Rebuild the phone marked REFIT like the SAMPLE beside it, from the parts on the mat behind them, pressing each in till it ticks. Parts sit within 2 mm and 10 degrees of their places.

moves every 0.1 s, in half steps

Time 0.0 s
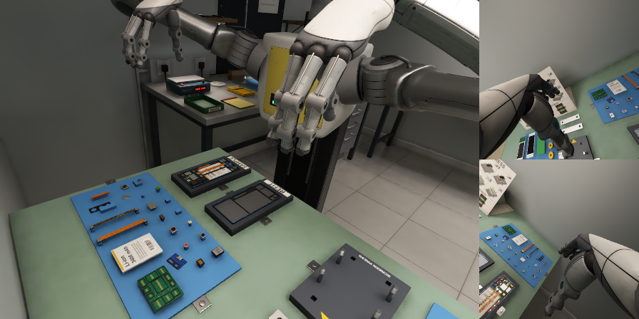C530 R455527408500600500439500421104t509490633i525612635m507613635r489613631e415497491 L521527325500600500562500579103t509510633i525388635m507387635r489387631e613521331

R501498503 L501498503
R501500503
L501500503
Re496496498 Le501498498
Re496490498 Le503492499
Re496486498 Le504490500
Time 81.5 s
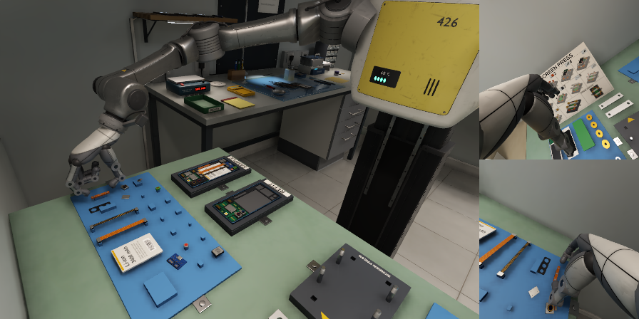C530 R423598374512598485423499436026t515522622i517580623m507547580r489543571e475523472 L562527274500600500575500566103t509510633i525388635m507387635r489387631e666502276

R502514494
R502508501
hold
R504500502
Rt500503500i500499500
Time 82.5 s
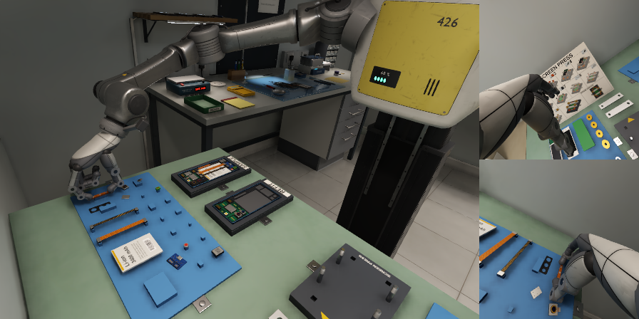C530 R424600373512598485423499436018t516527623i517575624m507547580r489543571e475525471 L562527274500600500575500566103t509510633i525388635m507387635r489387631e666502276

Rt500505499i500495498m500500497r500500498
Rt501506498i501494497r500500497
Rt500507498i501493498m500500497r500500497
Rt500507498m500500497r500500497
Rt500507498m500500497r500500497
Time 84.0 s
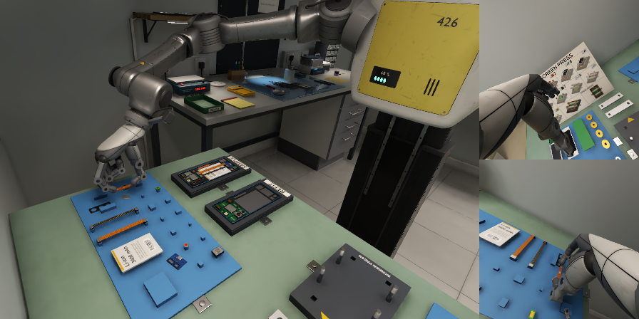C530 R440595375511598484423498437019t516527623i517576624m507548568r489546561e475518478 L562527274500600500575500566103t509510633i525388635m507387635r489387631e666502276

R603488508
R605492509
R604496511
R604498511
R605498509
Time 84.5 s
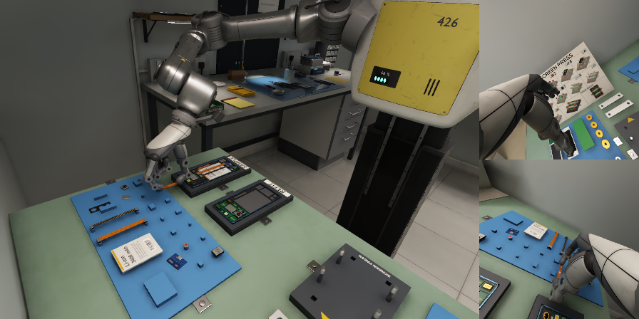C530 R467593377511598484423499437019t516527623i517576624m507549568r489546561e476517485 L562527274500600500575500566103t509510633i525388635m507387635r489387631e666502276

R605500509
R605500509t500506499r500501499
R604504511t500506499
R602506510t500506499
R596510510t500507498
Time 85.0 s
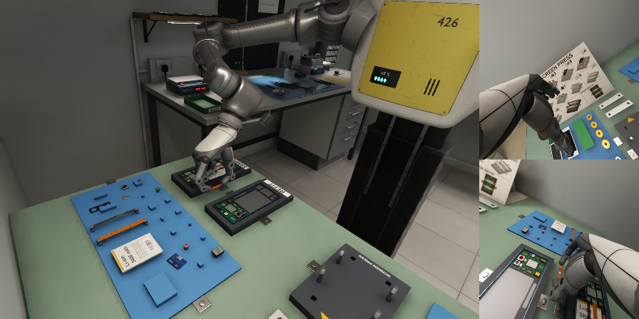C530 R494594380511598484423499437019t516527623i517575624m507549568r489547560e477523484 L562527274500600500575500566103t509510633i525388635m507387635r489387631e666502276

R586510508
R564510507
R543508505
R526506504t500507498
R516502504t500507498
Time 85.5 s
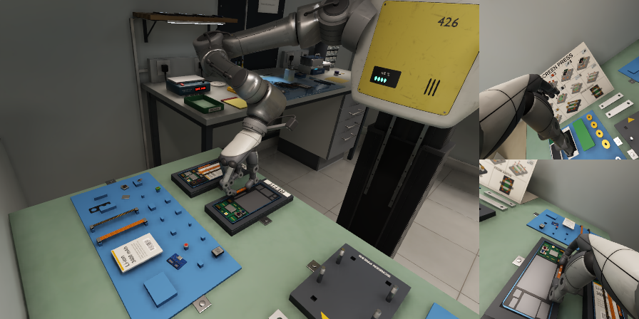C530 R507597381511598485423499437019t516527623i517575624m507549568r489547560e479531481 L562527274500600500575500566103t509510633i525388635m507387635r489387631e666502276

R507500503t500507498
Rt500507498
Rt500507498
Rt500507498
Rt500507498
Rt500507498
Rt500507498
R499500502t500507498
Rt500507499
Rt500507499
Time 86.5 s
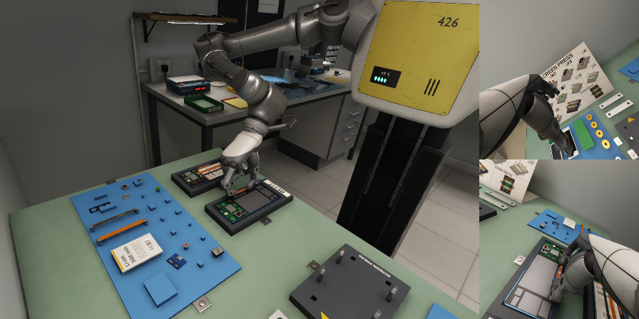C530 R507597381512598485423499436019t516527623i517575624m507549568r489547560e479531481 L562527274500600500575500566103t509510633i525388635m507387635r489387631e666502276

Rt500507498
Rt500507498
R502502501t500507498
R500508500t500507498
R500510500t500507498
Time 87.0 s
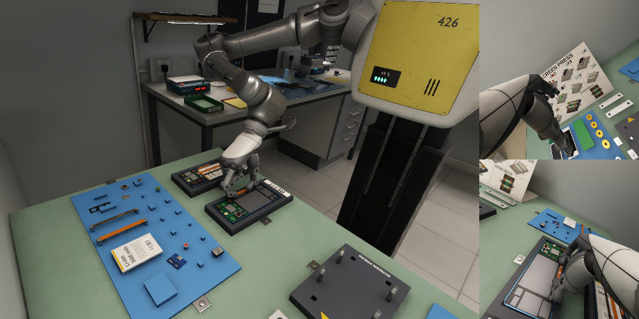C530 R507598381512598485423499436019t516527623i517575624m507549568r489547560e479532480 L562527274500600500575500566103t509510633i525388635m507387635r489387631e666502276

R499508502t500507498
R501504503t500507498
Rt500507498
Rt500503499i501497499
Rt500500501i500499500
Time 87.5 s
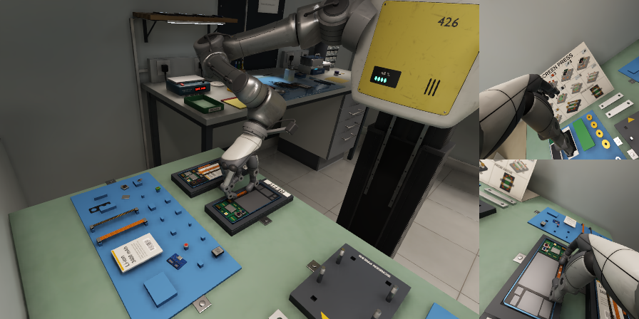C530 R507599381512598485423499436019t516527623i518575624m507549568r489547560e479533481 L562527274500600500575500566103t509510633i525388635m507387635r489387631e666502276

Rt500499500i500501500
hold
Rt500498500i500502500
Rt500498500i500502500
Rt499494500i499504500
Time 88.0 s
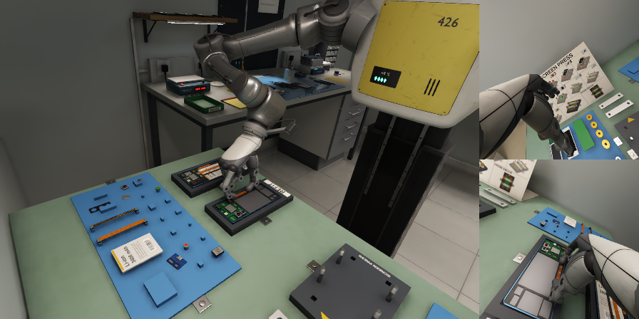C530 R507599381512598485423499436022t515525623i517577624m507549568r489547560e479533481 L562527274500600500575500566103t509510633i525388635m507387635r489387631e666502276

Rt499494500
Rt499494500
hold
hold
hold
R502492501
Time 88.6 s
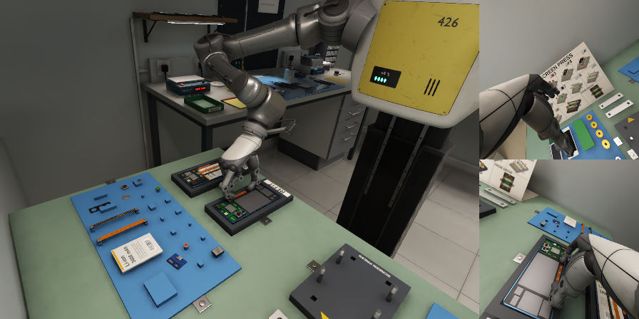C530 R507599381512598485423499436029t515519622i517580624m507549568r489547560e479533481 L562527274500600500575500566103t509510633i525388635m507387635r489387631e666502276

R504488502501500498500t500500501
R510488508510500491500t500501500m500499503r500499503
R516492518518502484500t500502500m500499506r500497506
R521492522524502480500t500502499m500500506r500497508
R521494522521500481500i500499500m500500507r500498507
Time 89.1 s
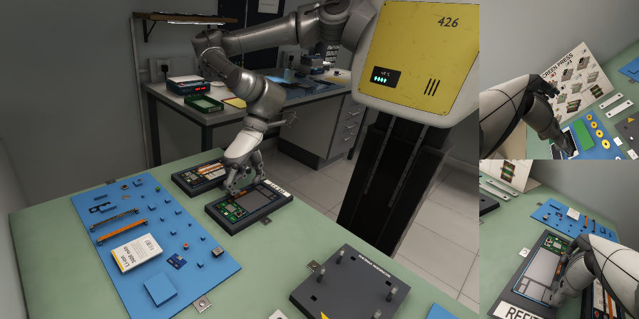C530 R511597385523597497423517438027t515521622i517580624m507548574r489544567e477529478 L562527274500600500575500566103t509510633i525388635m507387635r489387631e666502276

R514498512514500488500m500500506r500500505
R504504506t500501500m500499505r500500503
R499510502
R498514499
R498516499i500501500
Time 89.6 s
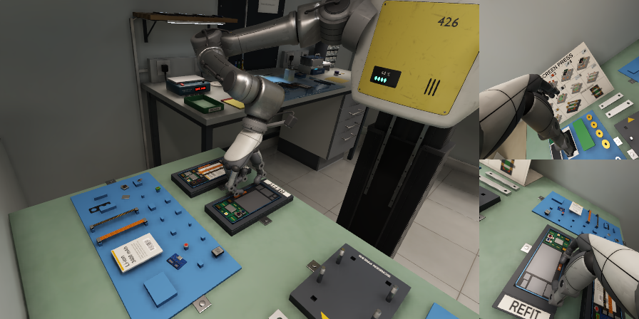C530 R511598385526597501424521439024t515522622i517577622m507547580r489543571e477529477 L562527274500600500575500566103t509510633i525388635m507387635r489387631e666502276

R499518502i499503501
Ri499505502
Ri499507504
Ri498508504
Ri498509505
Ri498510505
R505504504i498511506
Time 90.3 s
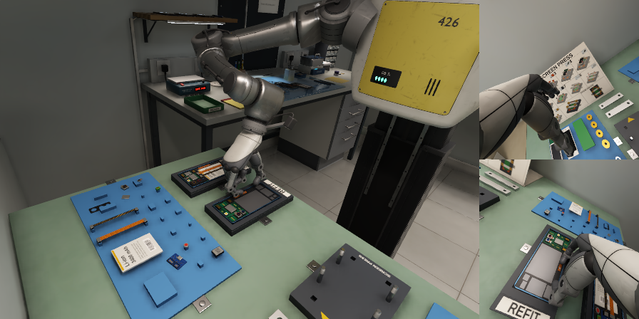C530 R511599385525597500423520439023t515522622i518575621m507547580r489543571e477529477 L562527274500600500575500566103t509510633i525388635m507387635r489387631e666503276

R505496504i498512506
R505488504i498512505
R503484503
R501488503e487462484
Ri500500499e479436472
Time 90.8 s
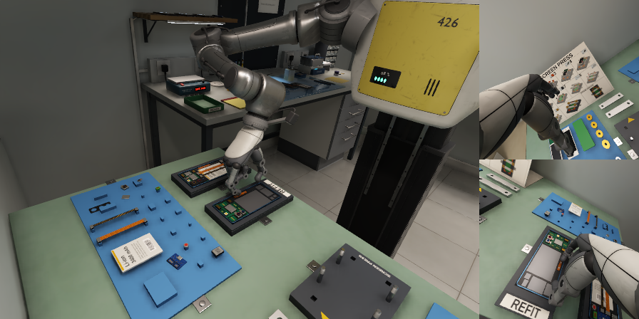C530 R512596386526597501424521439029t515522622i515588627m507547580r489543571e476525476 L562527274500600500575500566103t509510633i525388635m507387635r489387631e666503276

Ri501494497e478426465
Ri501493497e481428462
R502496501i501495498e483426458
Re486426455
Ri500499500e491434455
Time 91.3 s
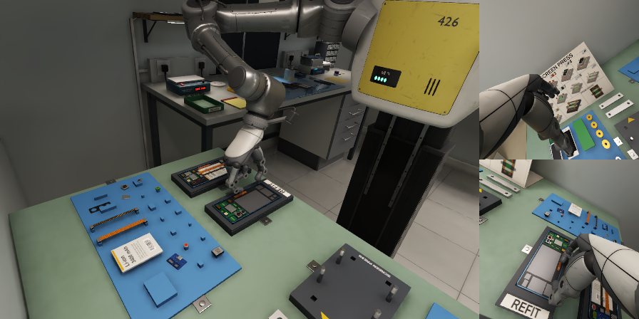C530 R512596386526596501424521439026t515522622i517580624m507547580r489543571e471506466 L562527274500600500575500566103t509510633i525388635m507387635r489387631e666502276

Re495434450 Le496500498
Rt500497500e498434447
R483496504500498500500t500501500i500496500e502442470
R456492507497494503500t501504500i501493500e503454508
R428492511494492504500t501509500i501490500e505468541
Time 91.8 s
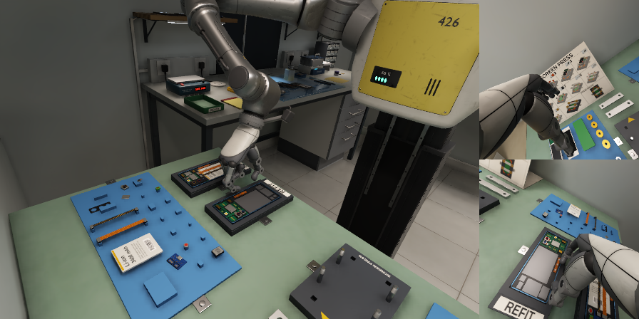C530 R508595386526597500425520437023t515522622i517576624m507547580r489543571e471491459 L562527274500600500575500566103t509510633i525388635m507387635r489387631e666502276

R408492513493492506500t502510500i501495500e505470554
R395494512493492506500t501506500i501495500
R391494511493492506500t501505500i501496500
R390496510493492506500t500501499i500498499
R391498513493492506500t500505499i500495498m500500498r500500498
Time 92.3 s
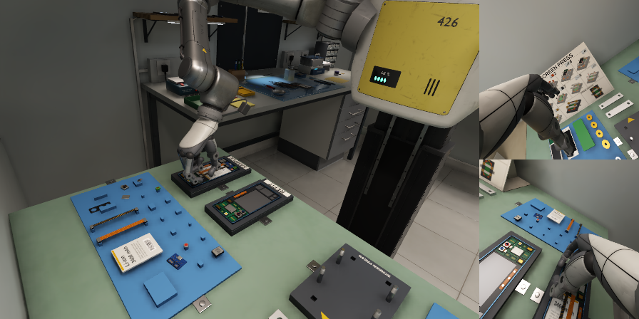C530 R481594389521598497429513431009t517532622i519568624m507547580r489543571e473484471 L562527274500600500575500566103t509510633i525388635m507387635r489387631e666502276

R391498513494492504500t500501500i500499500m500501500r500500501e504472495
R395502512492492503500t500503500i500497500m500500499r500500499e503458462
R404502507491492505500t500500501i500501501m500500502r500500501e505442411
R417498507493494506500r500500501e510440383
R425494508495494507500e510462404
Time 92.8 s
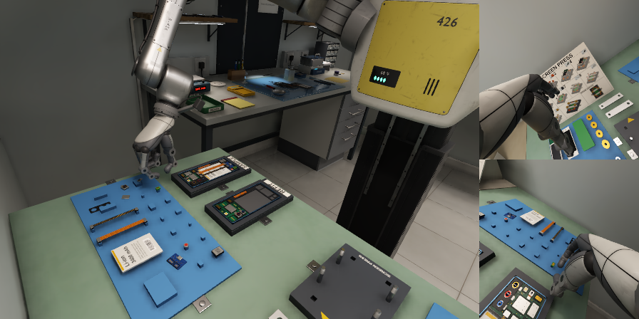C530 R454595391518598492434506425006t517534622i518567624m507546580r489543571e475471457 L561527274500600500575500566103t509510633i525388635m507387635r489387631e666502276

R426500510496494505500e503496445
R418506514496494505500e495524470
R418508514494494504500e493532480
R435508510494494504500e492536488
R456506507496496505500e493532497
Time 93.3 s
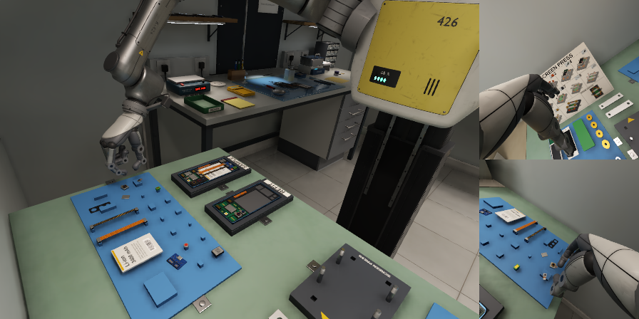C530 R433595393516598488439500421007t517534623i518568624m507547580r489543572e474474449 L561527275500600500575500566103t509510633i525388635m507387635r489387631e666502276

R474504504497498503500e494524498
R488500504e497514497
R497500503499500502500e498510495
Re499506497
hold
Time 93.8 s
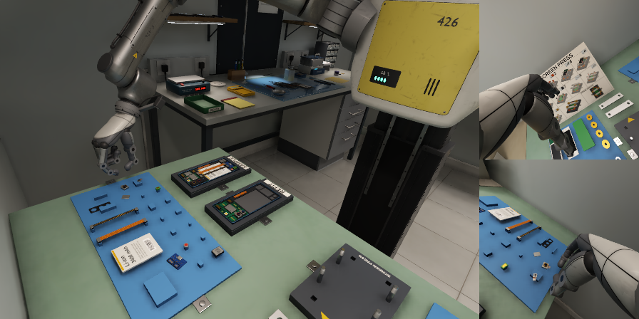C530 R429596393514598487440498420007t517534623i518568624m507547580r489543572e473477450 L562527274500600500575500566103t509510633i525388635m507387635r489387631e666502276

hold
R508504486500498500500t500501500
R517510470500496500500t500504499i500497499m500500499r500500499
R521514461500496500500t500502500i500498500m500501500r500500499
R519518465500496500500t500502499i500498499
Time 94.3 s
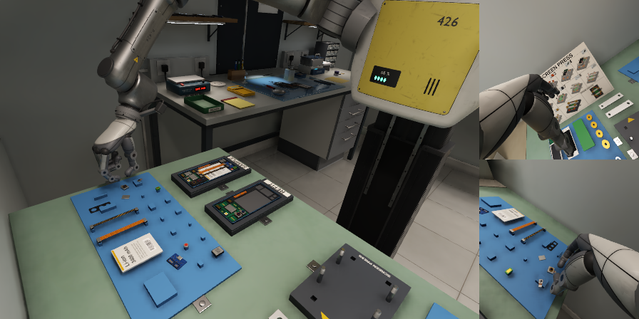C530 R432598388515598487442498419004t517537622i519566623m507547580r489543571e473479447 L562527274500600500575500566103t509510633i525388635m507387635r489387631e666502276

R513518479t500499500i500499500r500500501
R507516494r500500501
R502510501
hold
hold
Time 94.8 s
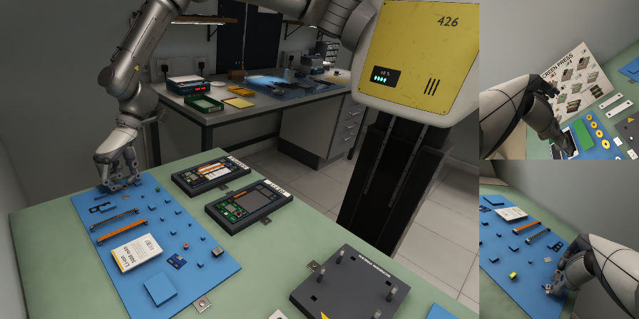C530 R433602385515598487442498418004t517536622i519566624m507547580r489543572e473482444 L562527274500600500575500566103t509510633i525388635m507387635r489387631e666502276

Rt500501500i500499500
Rt500504500i500495500
hold
Rt501504500i501495500
Rt501504501i501495500
Rt500501500i500497499r500500499
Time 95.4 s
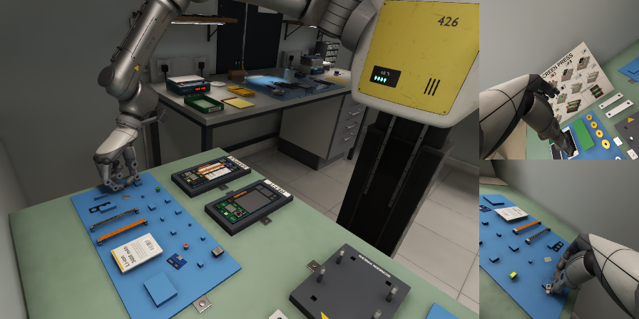C530 R433602385515598487442498418000t518540622i519562625m507547580r489543572e473482445 L562527274500600500575500566103t509510633i525388635m507387635r489387631e666502276

Rt500504498i501495496m500500497r500500497
Rt500505498i501494496
Rt500506498i501492496m500500496r500500497
Rm500500497r500500497
Rm500500497r500500497
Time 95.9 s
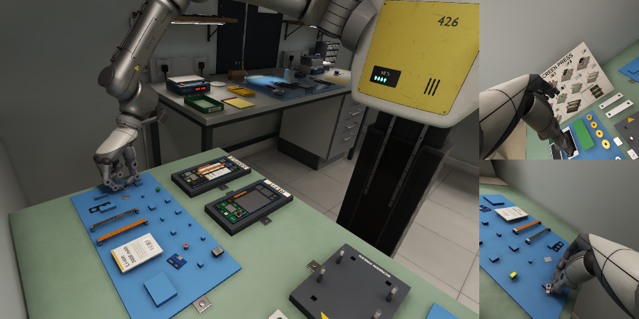C530 R433602385515598487442498418000t518540622i519562624m507548576r489544567e473482445 L562527274500600500575500566103t509510633i525388635m507387635r489387631e666502276

Rm500500497r500500497
hold
Rm500500497r500501497
R501496503
R501492503m500500497r500501497
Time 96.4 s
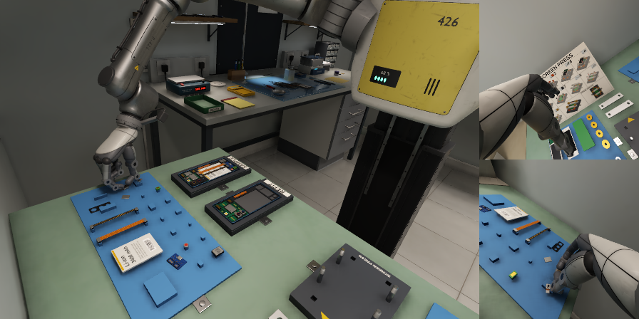C530 R433602385515598487442498418000t518539622i519562624m507548571r489544563e473482445 L562527274500600500575500566103t509510633i525388635m507387635r489387631e666502276

R502482501
R506476500i501493497m500501497r500501498
R525472493499504502500
R547474485500510500500
R571478475500512500500
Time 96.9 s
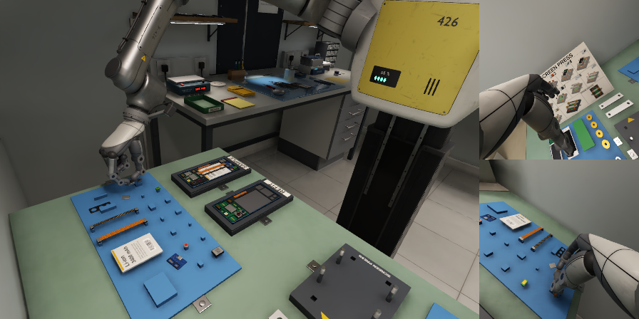C530 R439596383514598486439498421000t518539622i519562624m507549568r489546560e474476447 L562527274500600500575500566103t509510633i525388635m507387635r489387631e666502276

R587482469500510500500
R596488468500510500500
R598492467501510498500
R598494467499510497500e493536523
R599496466498510499500e493538506
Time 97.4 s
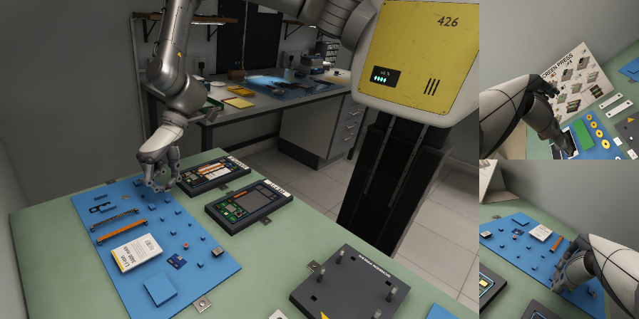C530 R464594374513598485431498427000t518539622i519562624m507549568r489546560e473480458 L562527274500600500575500566103t509510633i525388635m507387635r489387631e666502276

R599496466500512500500e494538489
R599498466500512500500e494538472
R598502467500510500500e497536455
R596504467500510500500e499538445
R591506469500510500500e502540438
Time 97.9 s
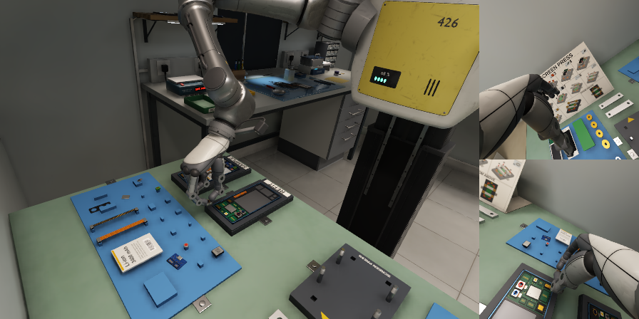C530 R490594364511598484424498435000t518539622i519562624m507549568r489546560e472490451 L562527274500600500575500566103t509510633i525388635m507387635r489387631e666502276

R583508472500510500500e505538437
R563508479500510500500e507530442
R542506487500508500500e506522455
R524504495498506499500
R513502499
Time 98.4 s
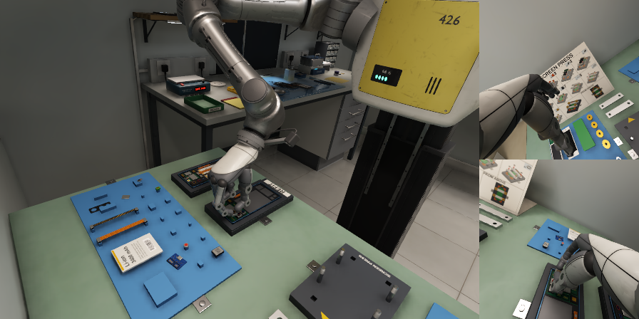C530 R502596360510598483419498441000t518539622i519562624m507549568r489546560e473496439 L562527274500600500575500566103t509510633i525388635m507387635r489387631e666501276

R506500500
hold
hold
hold
R499506502499502502500
R499512502
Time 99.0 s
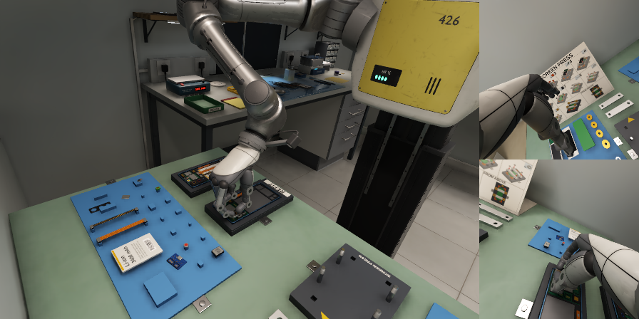C530 R503597359509598483419497441000t518539622i519562624m507549568r489546560e473497438 L562527274500600500575500566103t509510633i525388635m507387635r489387631e666501276

R499510502
R500506504
hold
R501500503t501505498i501495497r500501500
Rt500501499i500498499
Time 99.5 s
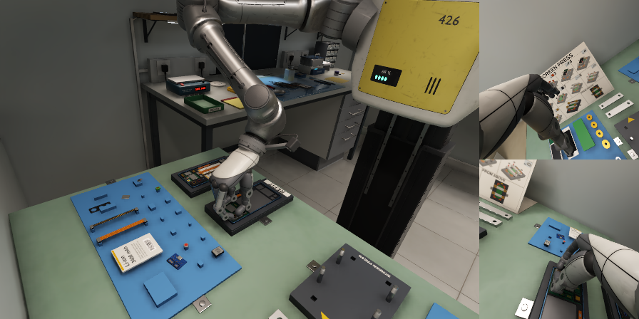C530 R503598359509598483419497442000t518540622i519562624m507549568r489546560e473499438 L562527274500600500575500566103t509510633i525388635m507387635r489387631e666501276

Rt500499500i500501500r500499500
Rr500499500
Rt500498500
Rt499496500i499504499m500499504r500499504
Rt499496500i499505499m500498507r500499506
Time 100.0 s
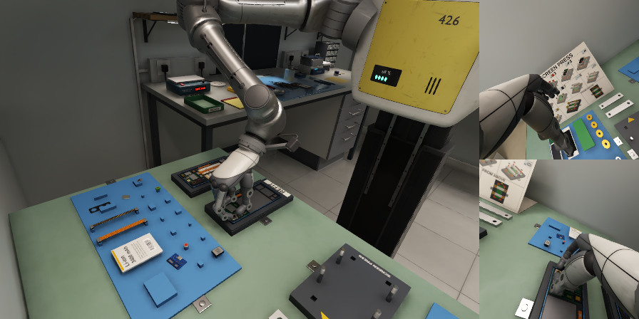C530 R503598359509598483419497442003t517537622i518565624m507548570r489545563e473499438 L562527274500600500575500566103t509510633i525388635m507387635r489387631e666501276

Rm500498508r500500507
Ri500501500m500500507r500499506
Rm500501505r500499505
Rm500500502
Rm500500502
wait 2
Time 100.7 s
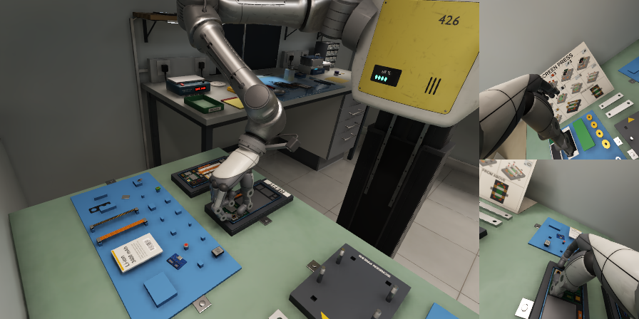C530 R503598359509598483419497442006t517535622i518567624m507547580r489543571e473499438 L562527274500600500575500566103t509510633i525388635m507387635r489387631e666501276

R501492503
R501488503503498499500
R503490508510496491500
R508496512520494482500
R510496513524494478500
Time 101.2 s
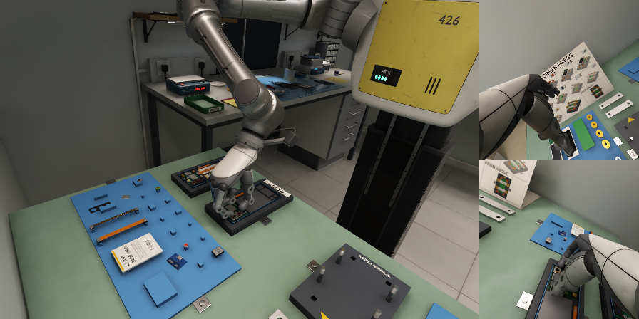C530 R504597361518598493421510439006t517535622i518567624m507547580r489543571e473495437 L562527274500600500575500566103t509510633i525388635m507387635r489387631e666501276

R509496510522494479500
R506498507512496486500
R501502503505498493500
R499510502
R497514501
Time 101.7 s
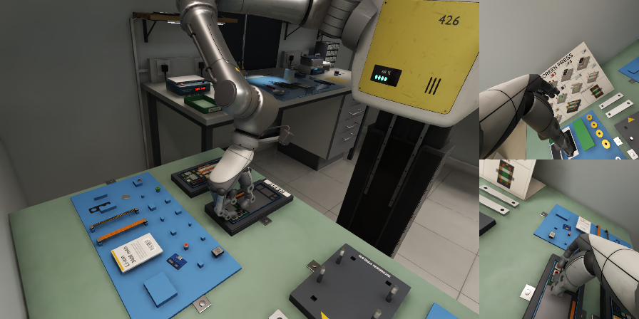C530 R505598362526597501424521439005t517535622i519566623m507547580r489543571e474491436 L562527274500600500575500566103t509510633i525388635m507387635r489387631e666501276

R497514501
R499516502
R502516505i499504503
Ri499506504
R504512506i498507505
Ri498508506
R504510506i498509506
